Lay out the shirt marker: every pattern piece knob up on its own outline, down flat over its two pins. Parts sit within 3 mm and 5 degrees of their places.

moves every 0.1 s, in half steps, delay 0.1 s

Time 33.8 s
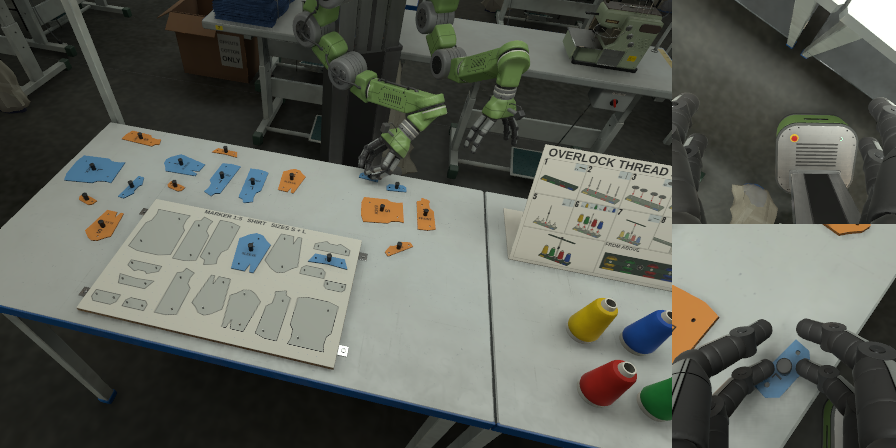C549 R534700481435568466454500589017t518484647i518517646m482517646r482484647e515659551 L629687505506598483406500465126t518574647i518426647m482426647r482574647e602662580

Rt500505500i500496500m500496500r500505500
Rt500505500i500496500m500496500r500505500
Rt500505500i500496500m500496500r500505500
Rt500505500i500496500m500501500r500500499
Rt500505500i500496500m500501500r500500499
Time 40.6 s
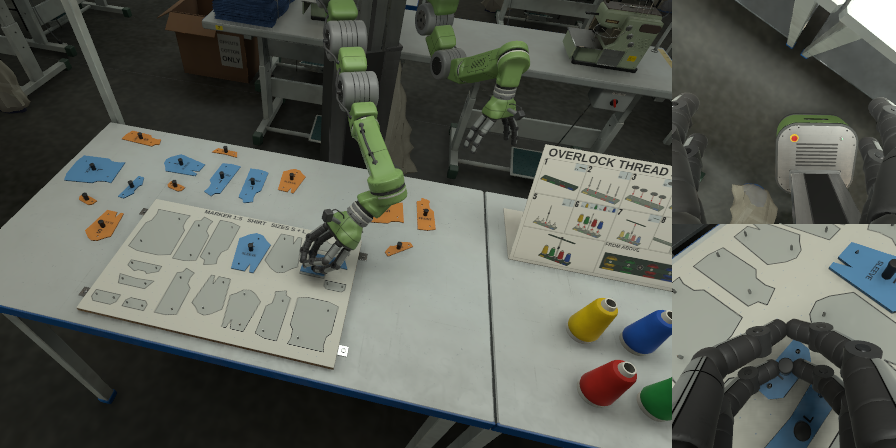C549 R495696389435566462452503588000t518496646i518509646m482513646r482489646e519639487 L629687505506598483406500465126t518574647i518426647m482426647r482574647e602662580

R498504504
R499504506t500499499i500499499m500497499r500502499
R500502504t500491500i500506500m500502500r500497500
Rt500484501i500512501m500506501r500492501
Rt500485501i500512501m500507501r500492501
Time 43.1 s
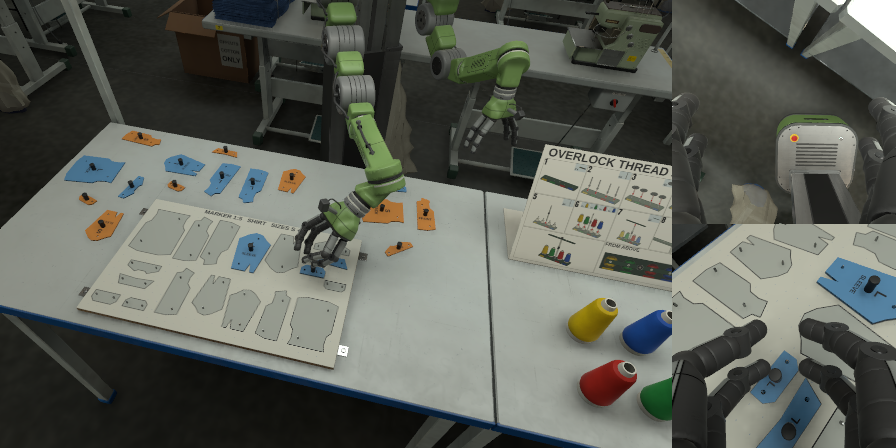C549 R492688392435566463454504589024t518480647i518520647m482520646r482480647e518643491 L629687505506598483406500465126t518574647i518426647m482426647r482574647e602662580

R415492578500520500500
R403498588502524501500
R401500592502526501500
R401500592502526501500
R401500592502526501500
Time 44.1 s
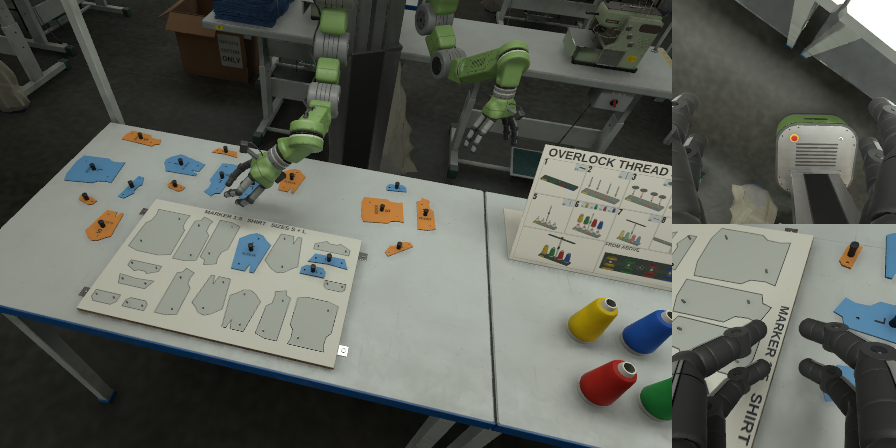C549 R440687440427568493494503600024t518480647i518520647m482520646r482480647e498665517 L629687505506598483406500465126t518574647i518426647m482426647r482574647e602662579

R399500591502524501500
R401498592502524501500
R401498592502524501500
R402500590502524501500
R401500592502524501500
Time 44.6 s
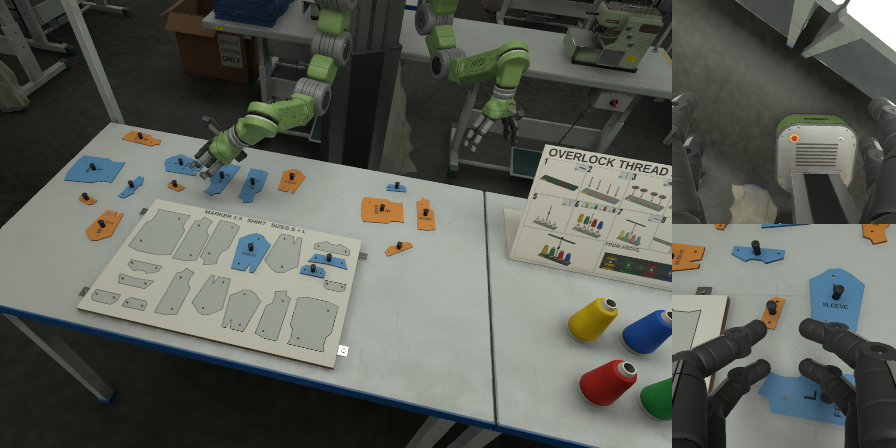C549 R413687465427568510516502599024t518480647i518520647m482520646r482480647e489668526 L629687505506598483406500465126t518574647i518426647m482426647r482574647e602662579

R404498591502524501500
R404498591500524500500
R402498590500524500500
R402498590500524500500
R402498590502522501500
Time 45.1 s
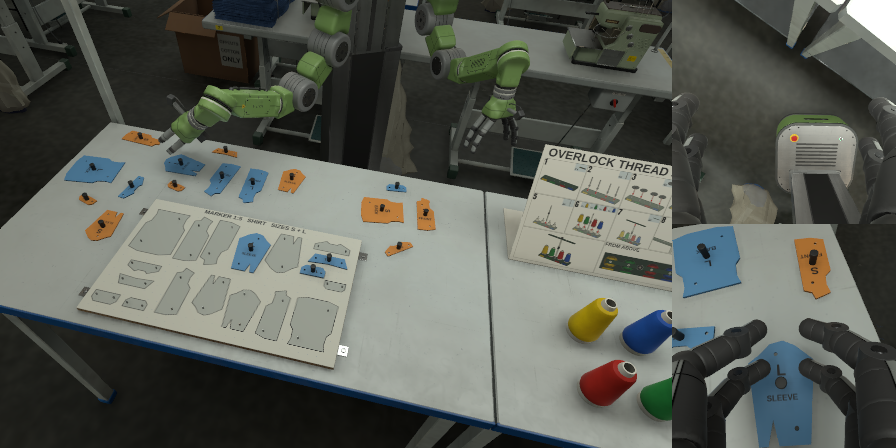C549 R386687490432568527538502593024t518480647i518520647m482520646r482480647e478667529 L629687505506598483406500465126t518574647i518426647m482426647r482574647e602662579

R404498591502522501500
R404496591499524502500
R402498590499522502500
R406498587500522500500
R421498575500518500500
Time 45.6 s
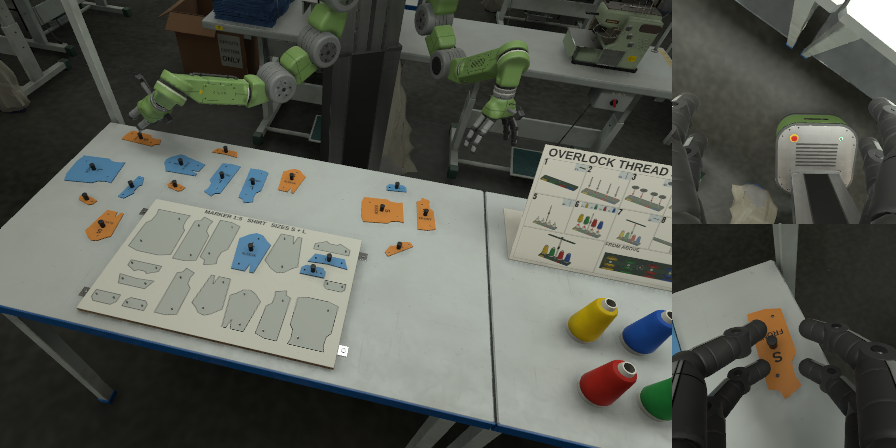C549 R359688515439568541557501582024t518480647i518520647m482520646r482480647e461661531 L629687505506598483406500465126t518574647i518426647m482426647r482574647e602662579

R437496560499514502500
R460498536499510502500
R482496518
R496498507
R501498503
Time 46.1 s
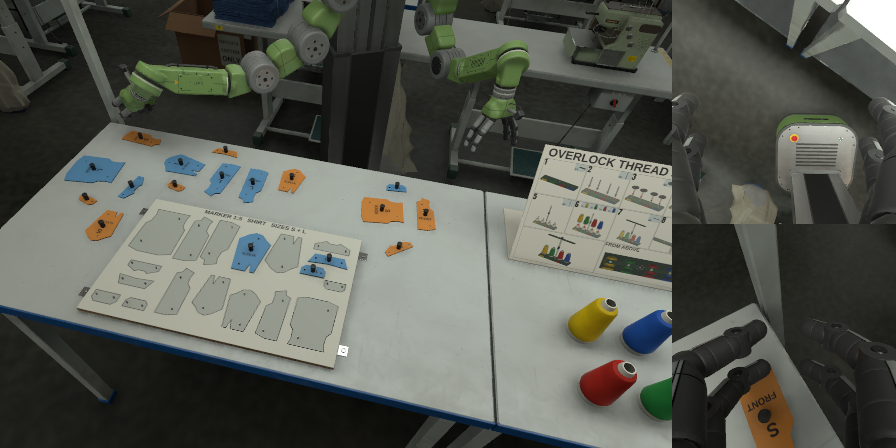C549 R346688526444568547565501576024t518480647i518520647m482520646r482480647e449655533 L629687505506598483406500465126t518574647i518426647m482426647r482574647e602662579

R500498500500500500500
hold
hold
hold
hold
R504498502
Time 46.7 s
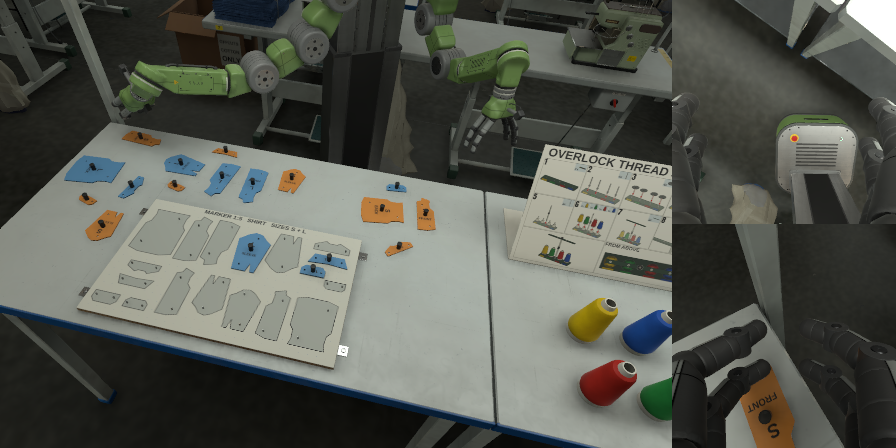C549 R346688526444568547565501576024t518480647i518520647m482520646r482480647e449654533 L629687505506598483406500465126t518574647i518426647m482426647r482574647e602662579

R504498500
hold
hold
hold
B503498505
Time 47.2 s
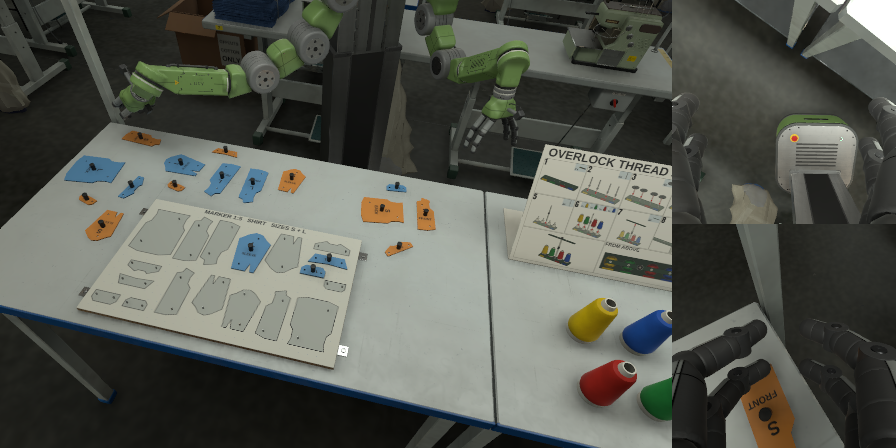C549 R347688526444568547565501576024t518480647i518520647m482520646r482480647e449654532 L629687505506598483406500465126t518574647i518426647m482426647r482574647e602662579

B510493519
B519486537
B527480551
B530478556
B529479554
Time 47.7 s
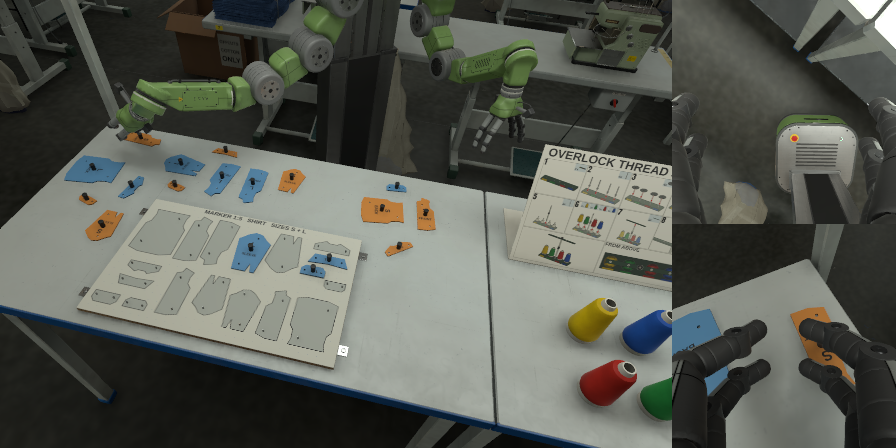C549 R356688485438568538553501585024t518480647i518520647m482520646r482480647e456654507 L638687506508598484412500452126t518574647i518426647m482426647r482574647e601662575

B523484543
B513491525
hold
hold
hold
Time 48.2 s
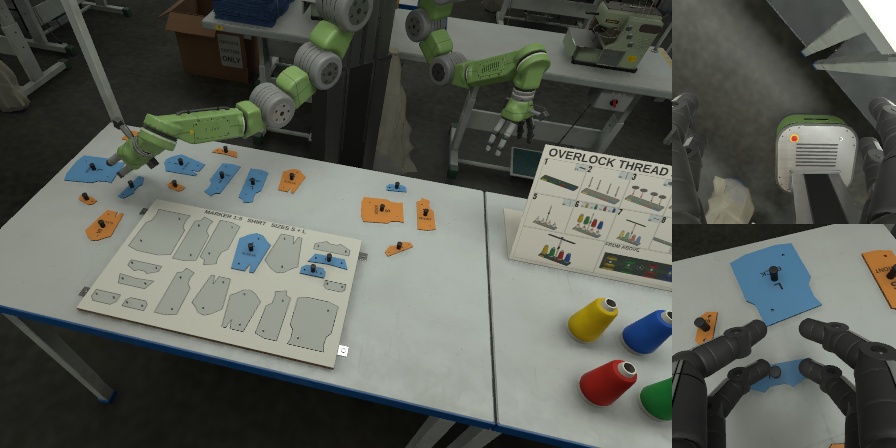C549 R364687463434568533546501589024t518480647i518520647m482520646r482480647e463655493 L644687507509598485417499445126t518574647i518426647m482426647r482574647e600662573

hold
hold
hold
hold
hold
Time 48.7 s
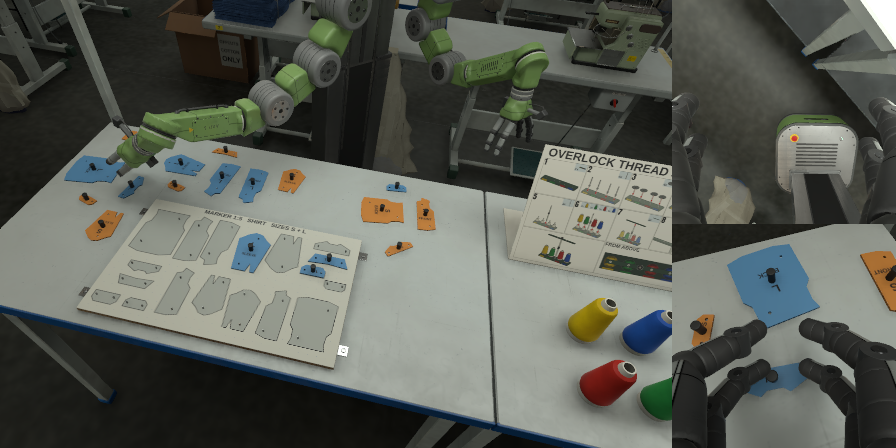C549 R364688462435568533546501589024t518480647i518520647m482520646r482480647e462654492 L643687506509598485417500445126t518574647i518426647m482426647r482574647e600662572

hold
hold
R499498506
R497498516500502500500
R490498542500508500500
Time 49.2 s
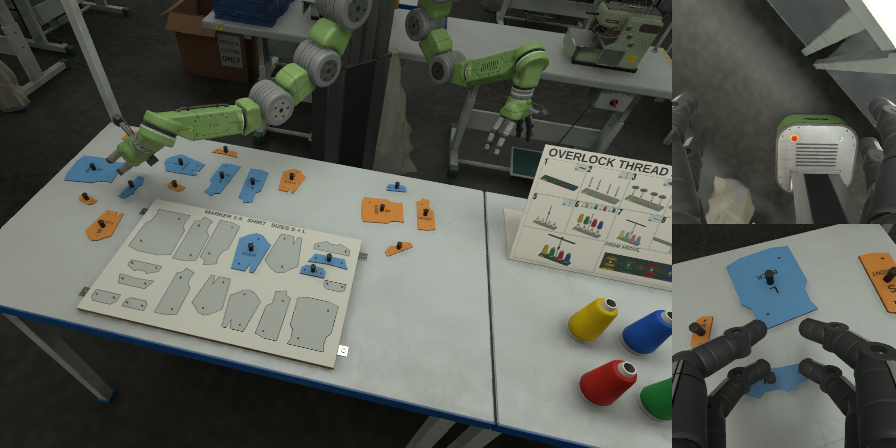C549 R363687464435568534547501589024t518480647i518520647m482520646r482480647e462655493 L643687506509598485417500445126t518574647i518426647m482426647r482574647e600662572

R484496568500512500500
R478496594500516500500
R473496609500518500500
R470498615500520500500
R472500616500520500500
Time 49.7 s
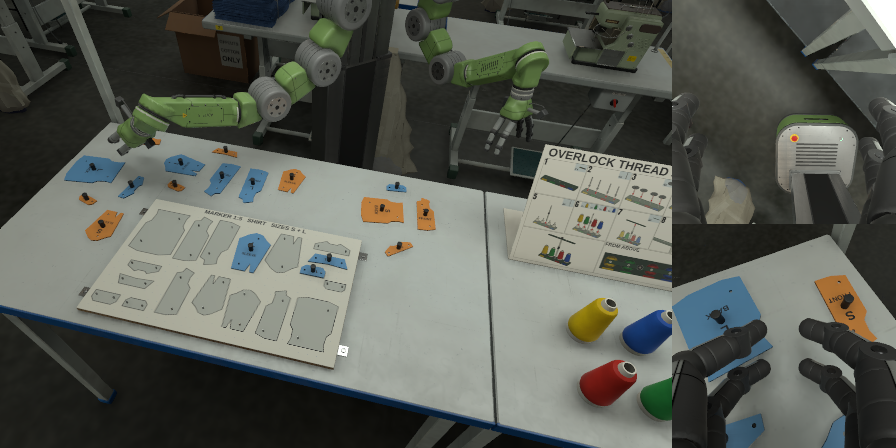C549 R357687489441568543559501581024t518480647i518520647m482520646r482480647e459657502 L643687507509598485417500445126t518574647i518426647m482426647r482574647e600662572

R472502611500518500500
R476506604501518498500
R481516584501516498500
R486522560500510500500
R492522534502506501500
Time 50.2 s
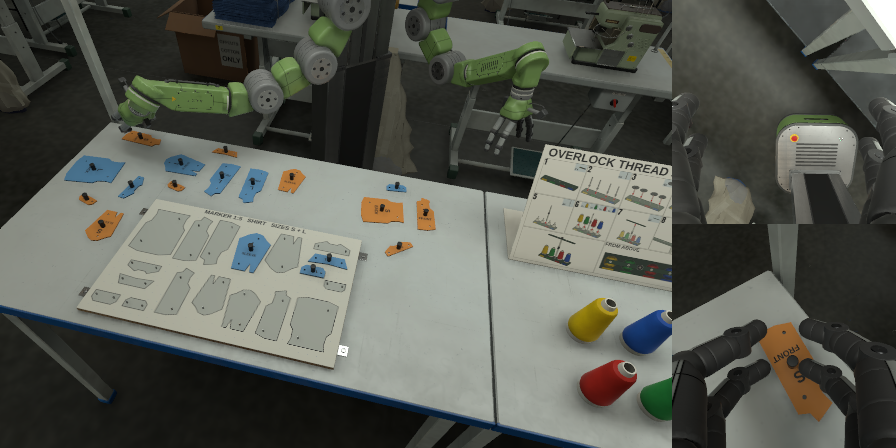C549 R351691514448569551570500571024t518480647i518520647m482520646r482480647e454657511 L643687507509598485417500445126t518574647i518426647m482426647r482574647e600662572

R497518514
hold
R504502502
hold
hold
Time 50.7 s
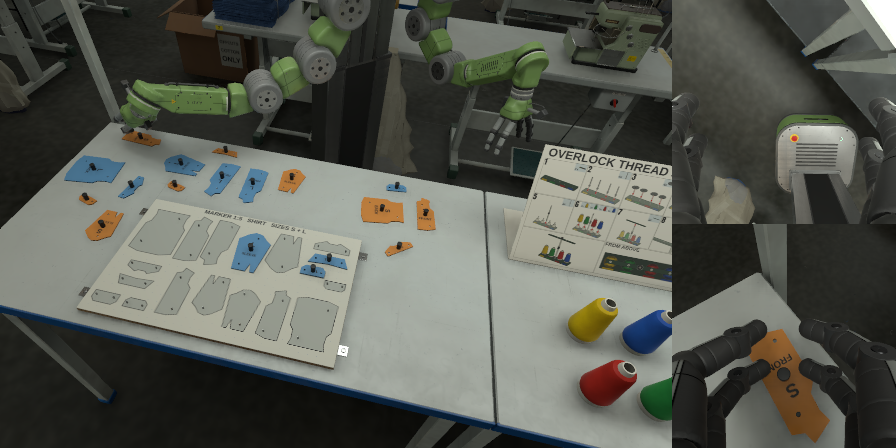C549 R351693516449568552571500570024t518480647i518520647m482520646r482480647e454658511 L643687507509598485417500445126t518574647i518426647m482426647r482574647e600662572

R500512500
R501524498
R501526498497500501500
R501522498t500503500i500497500m500498500r500503500
R502516501t500505500i500495500m500495500r500505500
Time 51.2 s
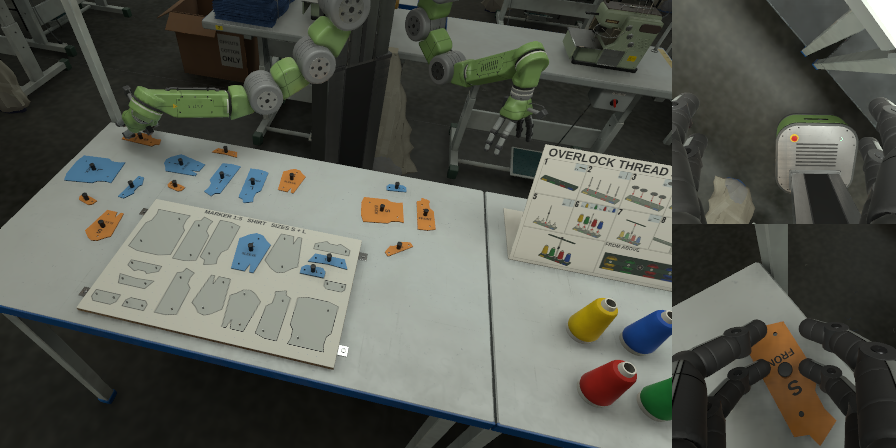C549 R351698515449569552571501570024t518480647i518520647m482520646r482480647e454658511 L643687507510598485417500445126t518574647i518426647m482426647r482574647e600662572

R502508501t500505500i500495500r500505500
Rt500505500i500494500m500495500r500505500
R501500503t500505500i500494500m500495500r500505500
Rt500505500i500494500m500495500r500505500
Rt500505500i500494500m500495500r500505500
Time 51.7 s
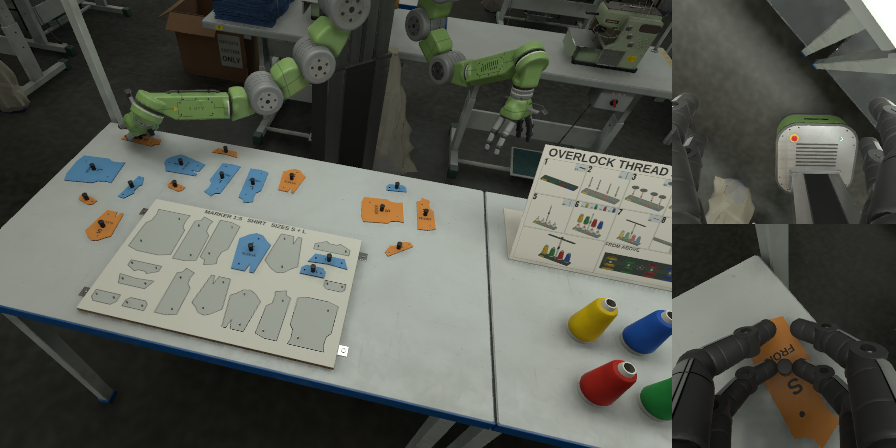C549 R351700515449569551571501570007t518488647i518511647m482513647r482487647e455659511 L643687507509598485417500445126t518574647i518426647m482426647r482574647e600662572

Rt500505500i500494500m500501500r500501500
Rt500505500i500495499m500500499r500500499
Rt500501500i500498499m500497499r500503499
Rt500503498i500494497m500491497r500509497
hold
Rt500507497i500489495m500487495r500514495
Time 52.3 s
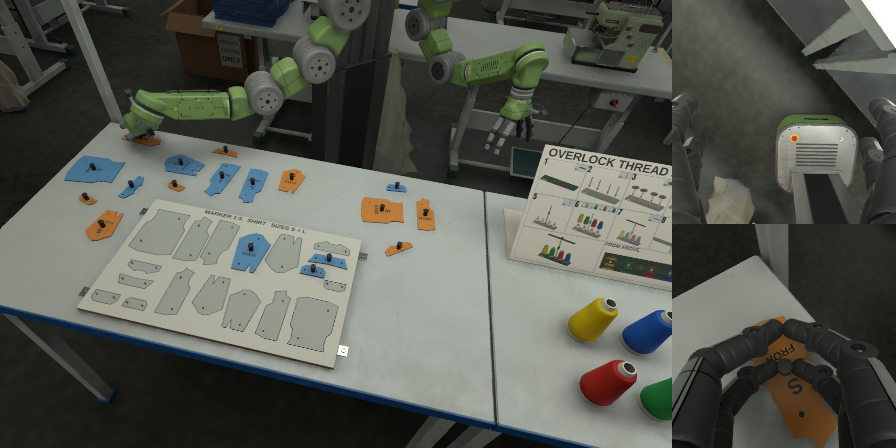C549 R351700515449569551571501570000t518493646i518506646m482512647r482488647e455659511 L643687507509598485417500445126t518574647i518426647m482426647r482574647e600662572

Rt500502499i500496498m500493498r500507497
R502496501
R502482501
R502464501500498500500
R508448493500496500500r500507498
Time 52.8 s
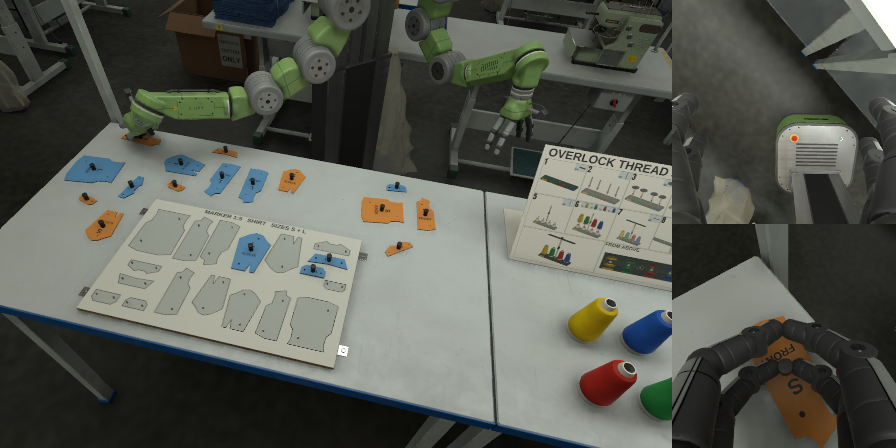C549 R351698515448569551571501570000t518493646i518506646m482513647r482489647e455658511 L643687507510598485417500445126t518574647i518426647m482426647r482574647e600662572

R517442484500496500500
R521454479500494500500
R520474481500494500500
R512490488500496500500r500507497
hold
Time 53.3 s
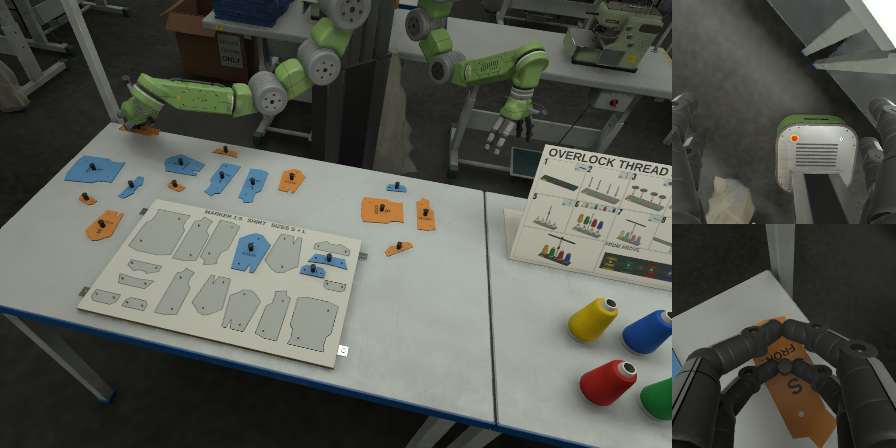C549 R354687511446568549568501574000t518493646i518506646m482512647r482489647e458659511 L643687507510598485417500445126t518574647i518426647m482426647r482574647e600662572

R500500500
hold
R501498503
hold
R504498500
R508498493500498500500
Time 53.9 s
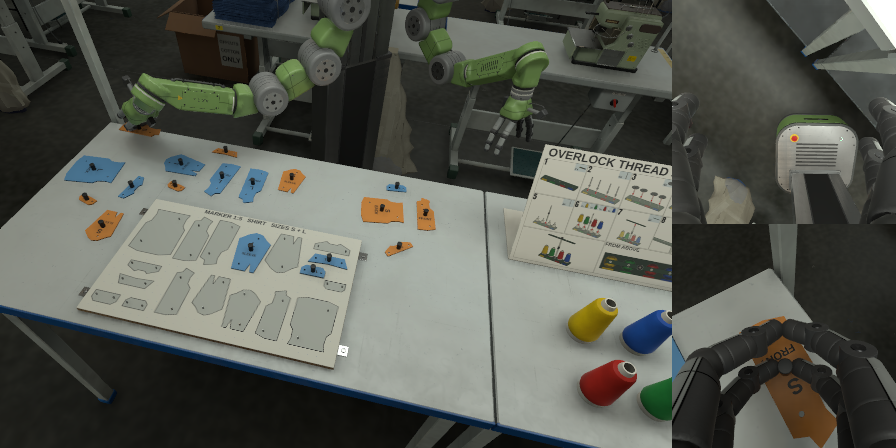C549 R355687510446568548567501574000t518493646i518506646m482513647r482489647e458659510 L643687507509598485417500445126t518574647i518426647m482426647r482574647e600662572

R520498477500492500500t500502499
R541498453500484500500
R561498430500478500500
R575498412500474500500
R582498402500470500500
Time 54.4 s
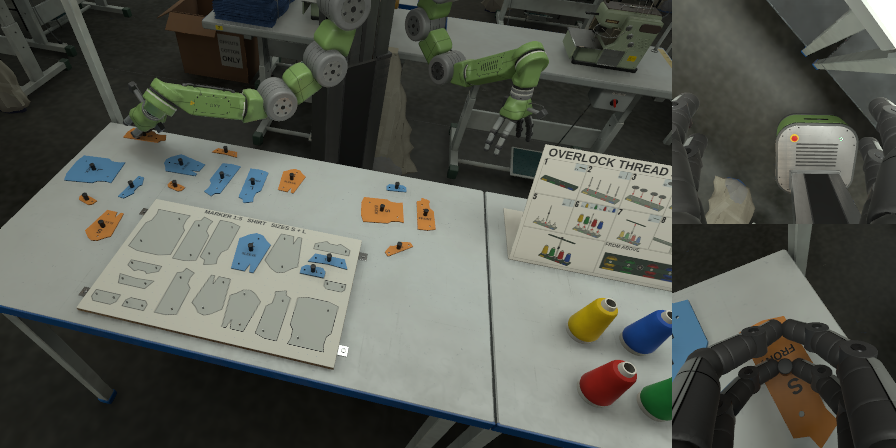C549 R363687500441568542558501581000t518493646i518506646m482513647r482489647e466663509 L643687507510598485417500445126t518574647i518426647m482426647r482574647e600662572

R585498399500468500500t500502499
R583498400500468500500
R583500400500468500500
R583500400501468498500
R584498398501468498500
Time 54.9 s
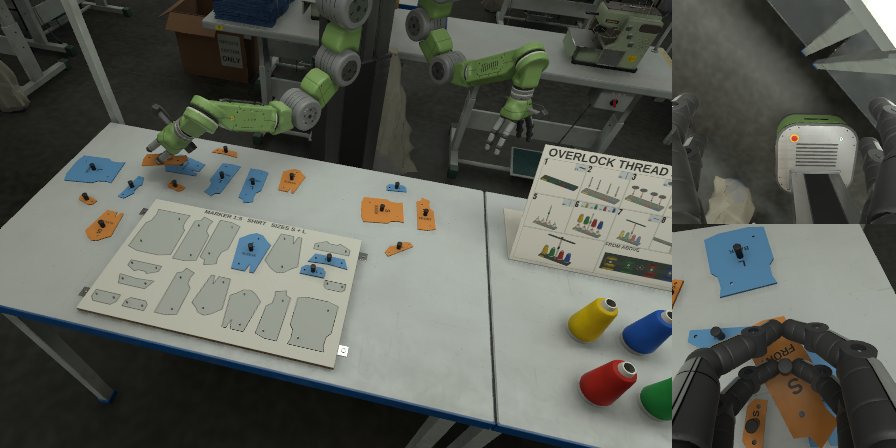C549 R386687471430568523532501595000t518492646i518505646m482513647r482489647e482668508 L643687506510598485417500445126t518574647i518426647m482426647r482574647e600662572

R584498398498468499500
R584498398498468499500
R584498398500468500500
R583498400500468500500
R583498400498468499500
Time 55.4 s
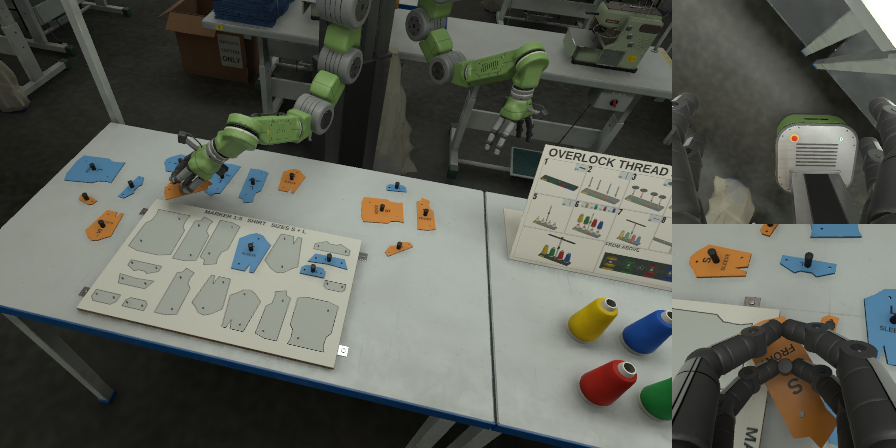C549 R411687439427568500500500600000t518492646i518505646m482513647r482489647e493669503 L643687506510598485417500445126t518574647i518426647m482426647r482574647e600662572

R583498400498468499500
R581498399498468499500
R582498398498468499500
R584498398498468499500
R583496400500468500500
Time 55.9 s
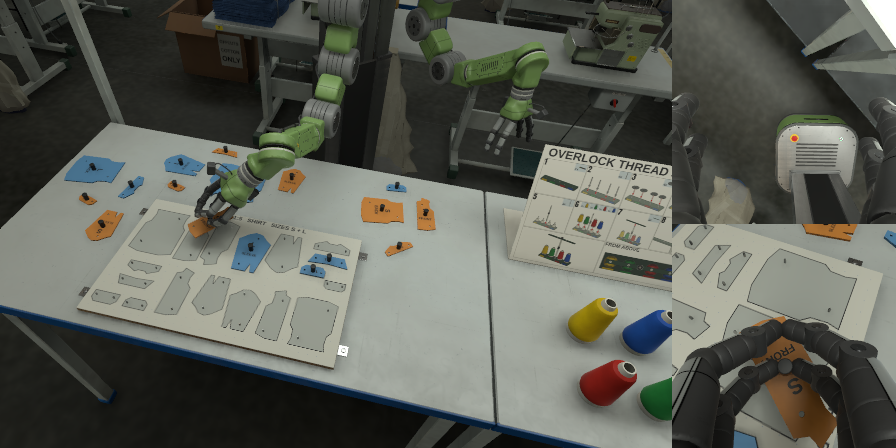C549 R434687411430568479471500596000t518492646i518505646m482513647r482489647e498667494 L643687506510598485417500445126t518574647i518426647m482426647r482574647e600662572

R581496399500466500500
R581496399498466499500
R581498399498466499500
R582496398498466499500
R580498401498468499500
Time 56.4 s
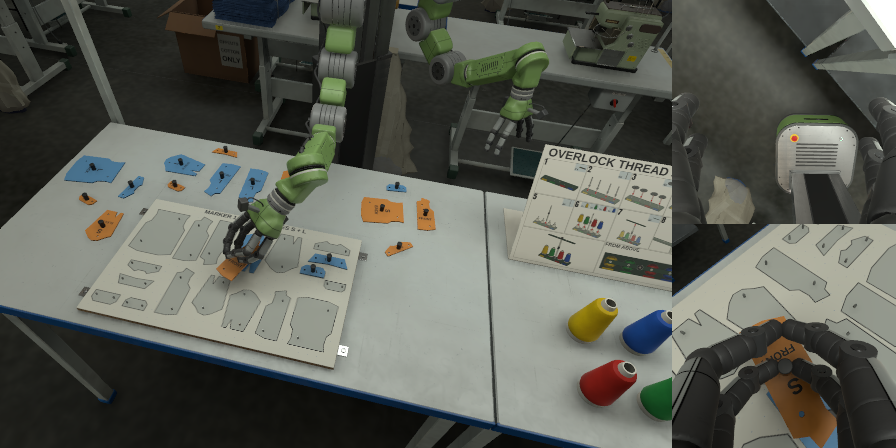C549 R456687382439568459443499582000t518492646i518505646m482513647r482489647e503661481 L643687506510598485417500445126t518574647i518426647m482426647r482574647e600662572

R578502405498468499500
R568510417498472499500
R549520437498478499500
R530524461499486497500
R514522485
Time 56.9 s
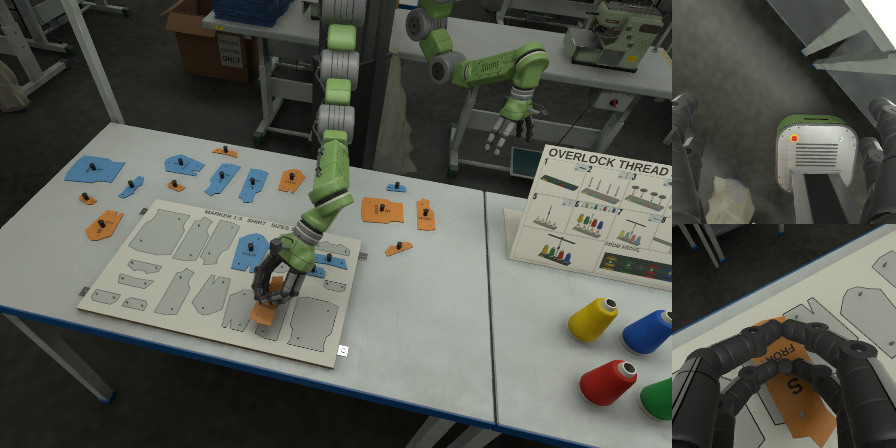C549 R474690360450568446426499567000t518492646i518505646m482513647r482489647e507654471 L643687506509598485417500445126t518574647i518426647m482426647r482574647e600662573

R504514497498496499500
R500504500
hold
hold
hold
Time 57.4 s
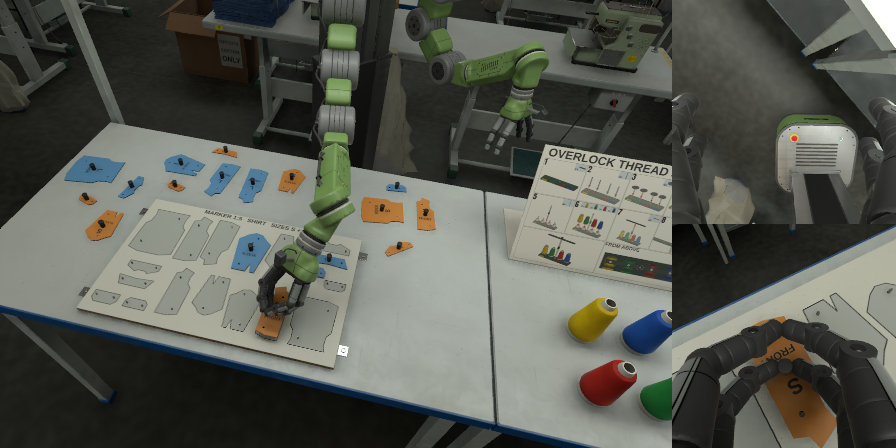C549 R476694357453568444424500565000t518492646i518505646m482513647r482489647e507654470 L643687506509598485417500445126t518574647i518426647m482426647r482574647e600662573

hold
hold
R498496504
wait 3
R501502503500502500500
R501506503
R501508503
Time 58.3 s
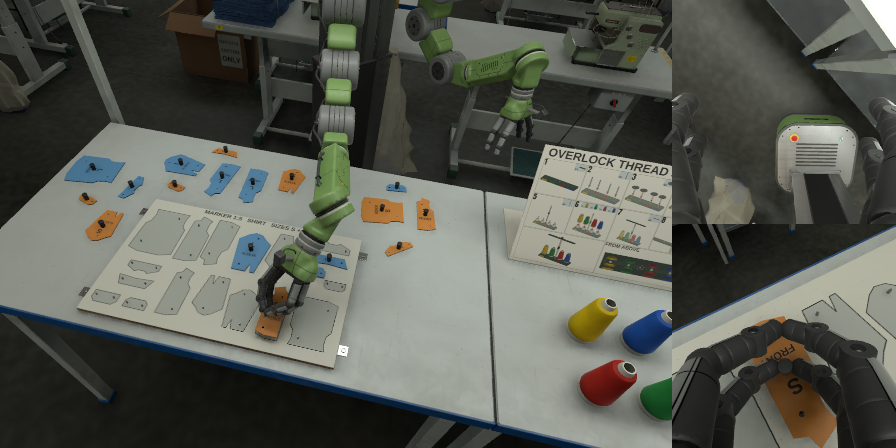C549 R475694358452568445424500565000t518492646i518505646m482513647r482489647e507653470 L643687506509598485417500445126t518574647i518426647m482426647r482574647e600662573

R501508503
R500506504
R500506504
Rt500499499i500501499m500497498r500503498
R501500503t500492500i500509500m500503499r500496499
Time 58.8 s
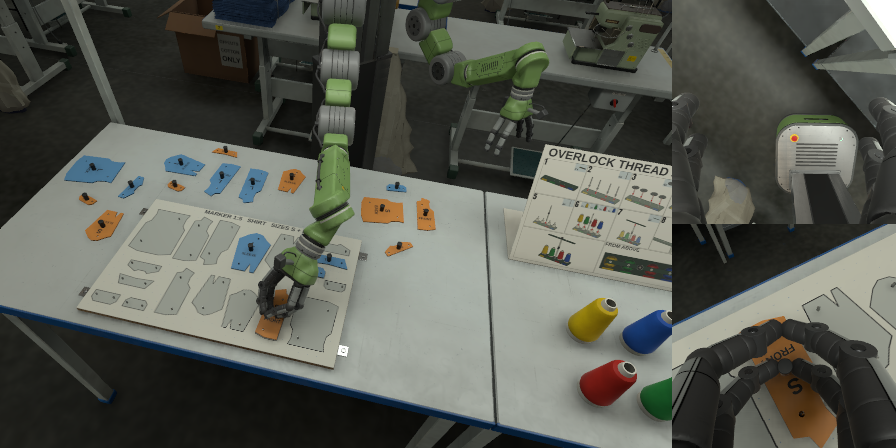C549 R475697358452568445424500565000t518492646i518505646m482513647r482489647e507654470 L643687506509598485417500445126t518574647i518426647m482426647r482574647e600662573

Rt500488501i500514501m500507500r500492500
Rm500507500r500492500
Ri500508501
hold
Rr500499500
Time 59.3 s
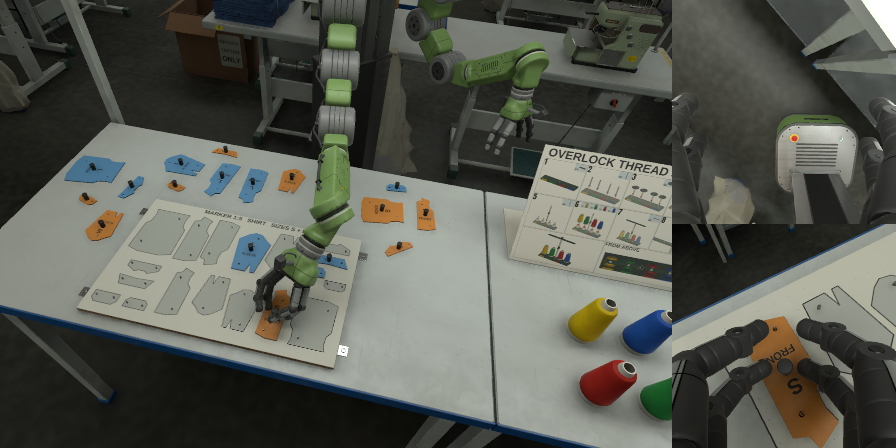C549 R475697358452568445424500565022t518481647i518519647m482519647r482481647e507654470 L643687506509598485417500445126t518574647i518426647m482426647r482574647e600662573

hold
hold
R501484503
R503470504
R508458511
R519454520
